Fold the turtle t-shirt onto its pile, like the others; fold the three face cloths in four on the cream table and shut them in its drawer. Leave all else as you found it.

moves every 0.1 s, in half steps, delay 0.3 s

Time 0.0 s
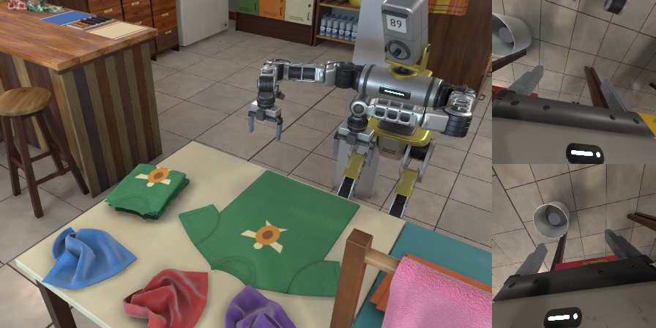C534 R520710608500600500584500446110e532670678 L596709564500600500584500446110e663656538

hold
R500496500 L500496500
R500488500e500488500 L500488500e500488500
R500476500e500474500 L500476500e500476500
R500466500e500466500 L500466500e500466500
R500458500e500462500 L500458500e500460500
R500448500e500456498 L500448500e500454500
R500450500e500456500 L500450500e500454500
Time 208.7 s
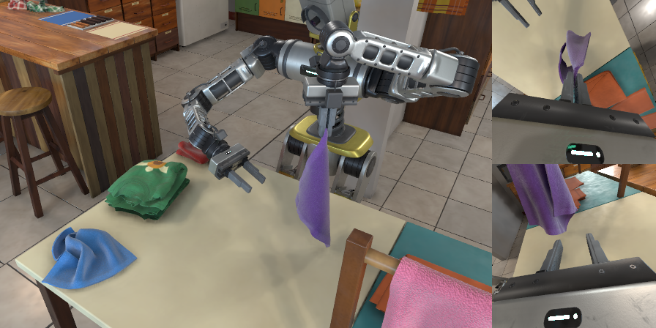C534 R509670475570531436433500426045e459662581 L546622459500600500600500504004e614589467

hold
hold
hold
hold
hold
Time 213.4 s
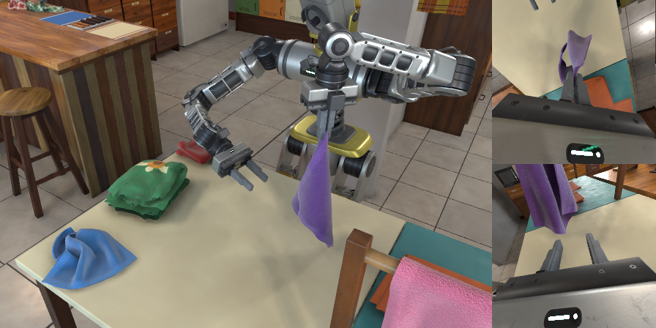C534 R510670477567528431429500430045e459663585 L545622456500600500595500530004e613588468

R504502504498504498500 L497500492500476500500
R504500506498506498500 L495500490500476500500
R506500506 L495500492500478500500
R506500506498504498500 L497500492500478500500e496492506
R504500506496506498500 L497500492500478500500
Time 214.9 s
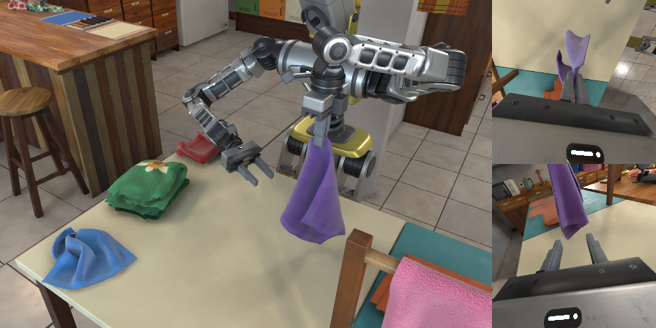C534 R515670482558520421420500440045e458664593 L542622449500600500557500582004e608586469

R504500506498504498500 L497500492500478500500
hold
R502500500 L500500498
hold
L500500500500498500500
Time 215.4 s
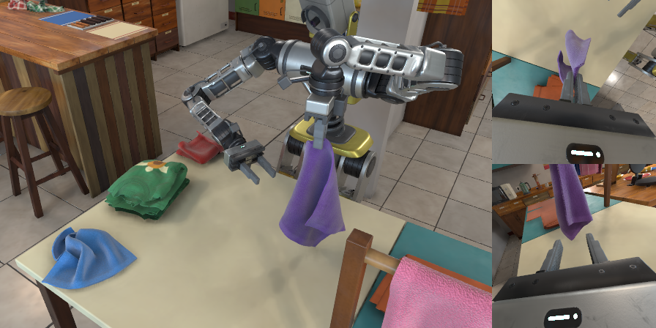C534 R516670483556518419417500444045e457664595 L541622447500600500540500592004e606586469

hold
hold
hold
hold
hold
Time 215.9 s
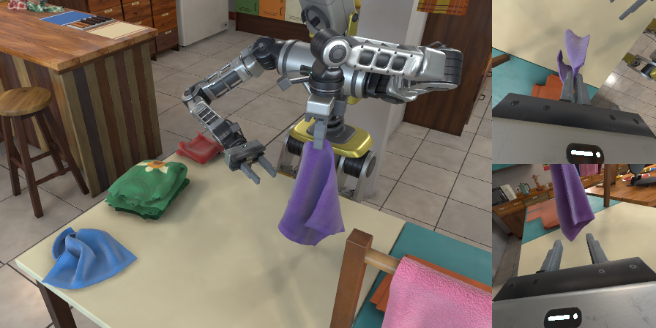C534 R516670483556518419417500444045e458664594 L541622447500600500539500592004e606586469

hold
hold
hold
hold
hold
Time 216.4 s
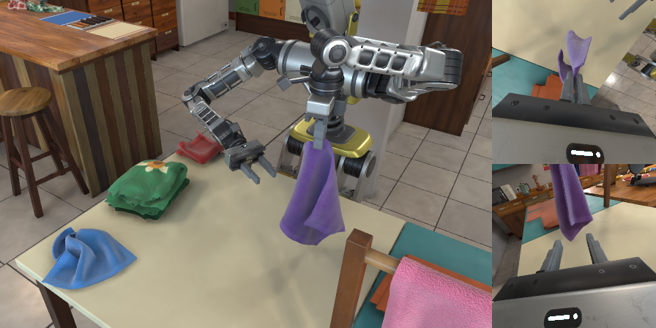C534 R516670483556518419417500443045e458664594 L541622447500600500539500592004e606586469

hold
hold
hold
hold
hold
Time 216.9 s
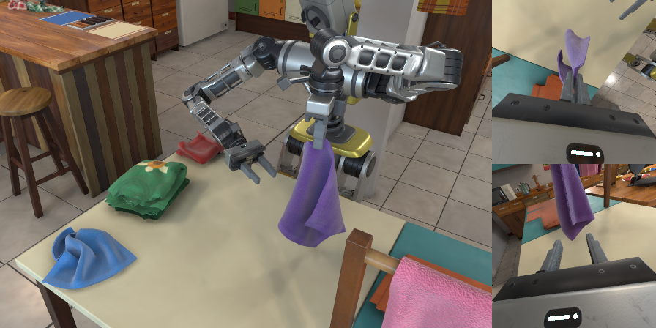C534 R516670483556518419418500443045e458664594 L541622447500600500539500592004e606586469

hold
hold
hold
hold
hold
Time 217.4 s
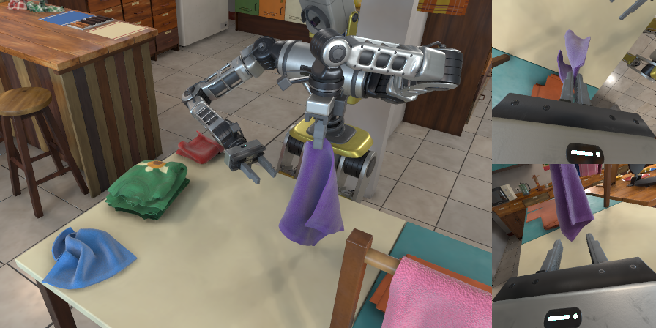C534 R516670483556518419418500443045e458664594 L541622447500600500539500592004e606586469

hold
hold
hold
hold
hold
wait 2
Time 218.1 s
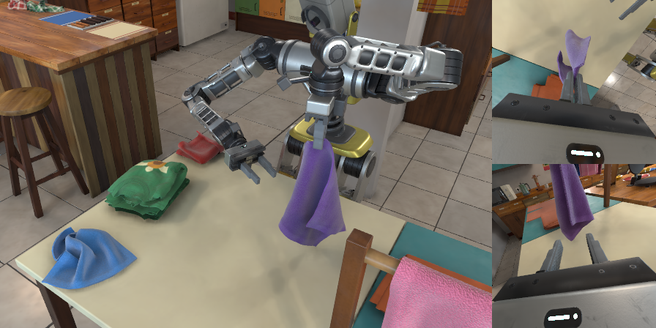C534 R516670483556518419417500443045e458664594 L541622447500600500539500592004e606586469

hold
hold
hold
R513500487504506502500e509512485
R524500472506510504500e528534468
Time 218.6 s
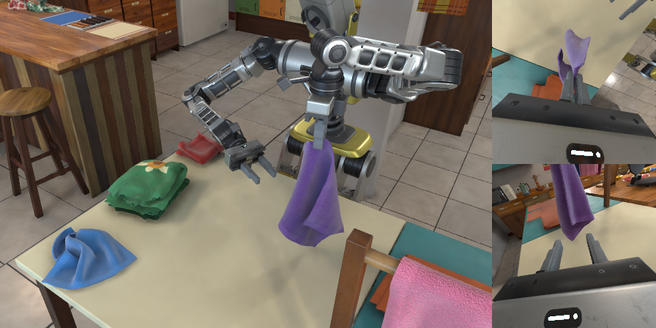C534 R516670483556518419418500443045e458664594 L541622447500600500539500592004e606586469

R527498464508514505500
R525498464510516505500
R525496464510516505500
R525496464508514505500
R527498464508514505500
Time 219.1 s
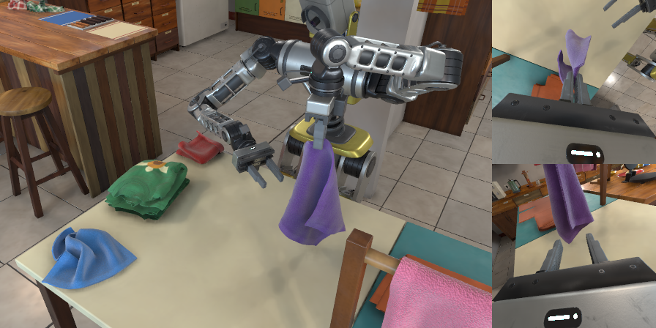C534 R521670476547524415413500451045e466673586 L541622447500600500539500592004e606586469

R525498464508514505500
R523504463506508504500
R519510463
R517514461
R517514461
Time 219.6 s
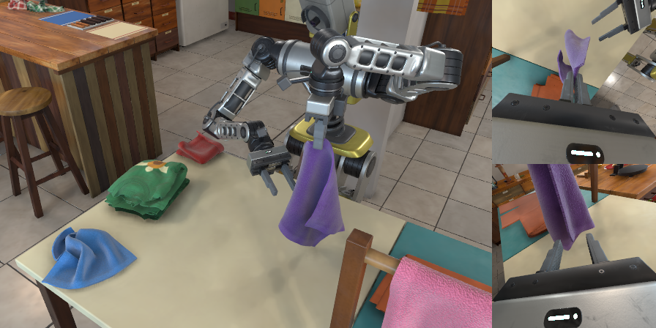C534 R528670466536532412407500462045e478679573 L541622447500600500539500592004e606586469

R517514461
R514514465
R510508479
hold
R500500500
